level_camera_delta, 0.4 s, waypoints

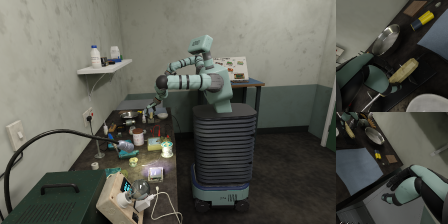R -61 372 1819, 0 100 0, -94 0 -34, 17, tips 13 25 105, 17 54 106, 3 55 105. L -157 516 1473, 0 100 1, 100 0 7, 16, tips 12 -23 104, 17 -52 105, 4 -53 105. Base. Camera 1303, -2 32 95, 100 5 0

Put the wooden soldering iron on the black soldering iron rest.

R500500500500500500501t500501500i500499499m500499500 L500500500500500500503t500501500i500499500m500499500
